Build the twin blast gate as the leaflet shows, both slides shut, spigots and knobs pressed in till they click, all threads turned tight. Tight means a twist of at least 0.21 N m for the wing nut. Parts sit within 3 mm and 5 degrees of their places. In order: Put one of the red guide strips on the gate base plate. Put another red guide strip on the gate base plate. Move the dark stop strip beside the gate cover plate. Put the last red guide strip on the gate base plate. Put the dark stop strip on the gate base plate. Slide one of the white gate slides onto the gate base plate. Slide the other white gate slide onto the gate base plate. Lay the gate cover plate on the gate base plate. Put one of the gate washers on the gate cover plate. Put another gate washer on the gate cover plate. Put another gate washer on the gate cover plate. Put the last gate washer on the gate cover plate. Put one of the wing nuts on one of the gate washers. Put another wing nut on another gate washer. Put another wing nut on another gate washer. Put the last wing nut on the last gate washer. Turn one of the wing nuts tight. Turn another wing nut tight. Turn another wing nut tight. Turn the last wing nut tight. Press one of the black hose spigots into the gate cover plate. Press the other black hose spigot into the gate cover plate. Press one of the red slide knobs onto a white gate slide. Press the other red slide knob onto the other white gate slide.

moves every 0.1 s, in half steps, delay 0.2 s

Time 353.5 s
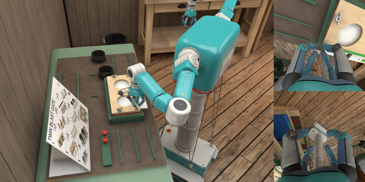C541 R602729699500600500576500435058t500459623i532500623m500530623r467500624e674669706 L504742500501600499405502532018t500516623i515500623m500484623r484500623e548698443

Rt500512500i487500500m500489500r513500500
Rt500512500i494500500m500494500r507500500
R500498500t500513499i494500499m500495499r507500499
Rt500508499i494500498m500495498r506500498
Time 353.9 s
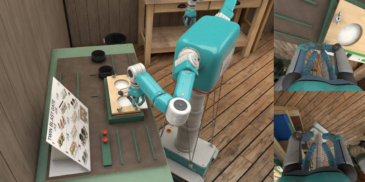C541 R602729699500600500576500435030t500474623i517500624m500517624r481500624e674669706 L504742500501600499405501532018t500516623i515500623m500484623r484500623e548698443

Rt500513493i477500487m500478487r524500487
R500498500t500504500i499500500m500499500r501500500
Rt500510495i487500492m500487492r514500492
Rt500496503i507500503m500506503r493500503
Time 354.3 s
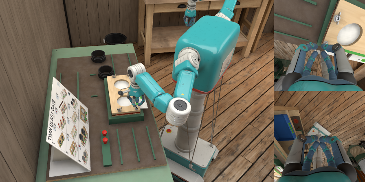C541 R602729699500600500576500435006t500488620i506500620m500507619r494500619e674669706 L504742500501600499405501532018t500516623i515500623m500484623r484500623e548698443

R500498500t500501500i497500498m500496498r504500498 B491500500
Rt500497502i502500501m500501501r498500501 B476500500
Rt500498501i502500501m500501501r498500501 B465500500
Rt500498502i506500503m500505503r494500503 B462500501
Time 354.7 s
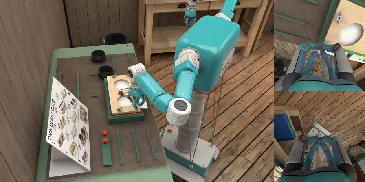C541 R603729698500600499576499435007t500488621i508500620m500509621r492500620e675669705 L506742499502600499405502532018t500516623i515500623m500484623r484500623e549698443

Rm500504502 B468500501
B482500501
B494500505
B498500512
